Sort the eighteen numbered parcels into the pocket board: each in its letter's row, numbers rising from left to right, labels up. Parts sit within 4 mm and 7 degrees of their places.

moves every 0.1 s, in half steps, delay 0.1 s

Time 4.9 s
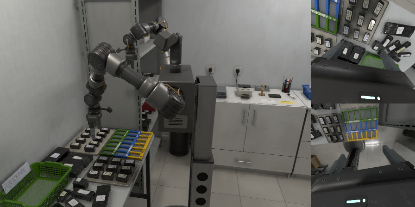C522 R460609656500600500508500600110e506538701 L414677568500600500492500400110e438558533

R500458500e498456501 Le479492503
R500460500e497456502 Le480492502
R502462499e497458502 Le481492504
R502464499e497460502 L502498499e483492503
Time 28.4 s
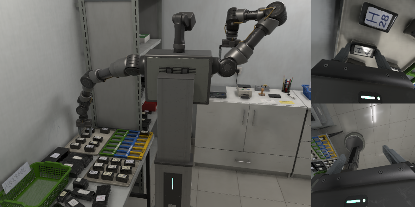C522 R620590654500600500599500483110e661518604 L363740682500600500600500494071e390618654

L509442495
L531436489
L557444478e468432470
L584460469500502500500e474446467
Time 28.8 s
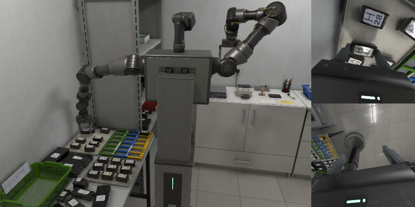C522 R619590654500600500599500483110e661518604 L366730681500600500600500494071e383606649

L601476462499504498500
L609490460499504498500
L612496458499504498500
L612500458500504500500
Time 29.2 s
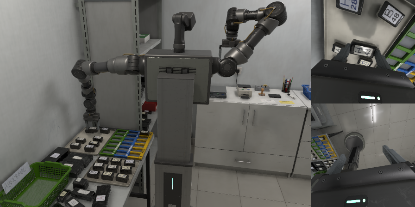C522 R620590654500600500599500483110e661518604 L386726673500600500600500492071e380601644

L612500458500504500500
L612500458499504498500
L612500458499504498500
L612500458499506498500e517520534
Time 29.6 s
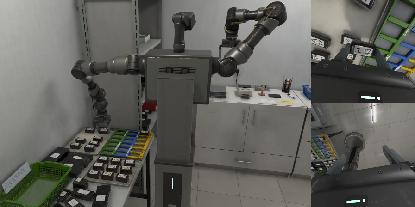C522 R620590654500600500599500483110e661518604 L405725666499600500599501489071e381602645

L613500460500506500500e524530541
L609500460500504500500e529536546
L612502458499504498500
L609500457499506498500
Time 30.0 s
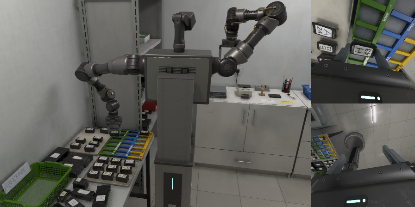C522 R620590654500600500599500483110e661518604 L429726657500600500599501486071e387610654

L610500459
L610500459500504500500
L609500460500504500500e587570574
L601504462500504500500e597568575
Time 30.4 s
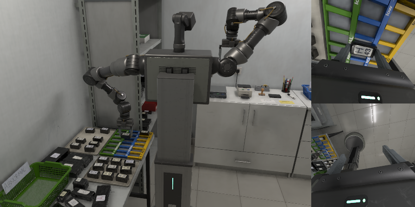C522 R619590654500600500599500483110e661518604 L451726649500600500598500483071e400622666

L589508466499504498500
L567512475
L545514483498502501500
L523512491
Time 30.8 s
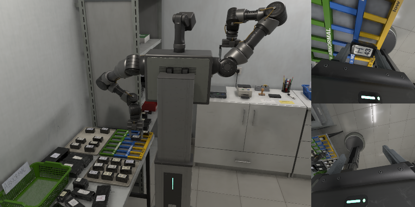C522 R620590654500600500599500483110e661518604 L466727643501600500598499480071e416633676

L510510497500502500500
L500506500
hold
hold
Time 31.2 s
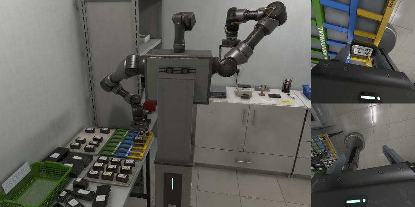C522 R620590654500600500599500483110e661518604 L469729642500600500598500479071e418634676

hold
hold
L499514498
L499530498
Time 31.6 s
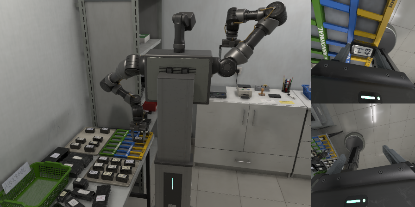C522 R620590654500600500599500483110e661518604 L469730642500600500598500479071e417635676

L496540498
L498540501
L500536500
L502530499
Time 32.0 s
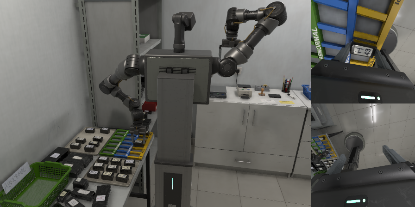C522 R619590654500600500599500483110e661518604 L468737642500600500598500479071e416637673

L500520500
L500512500501500502509
hold
hold
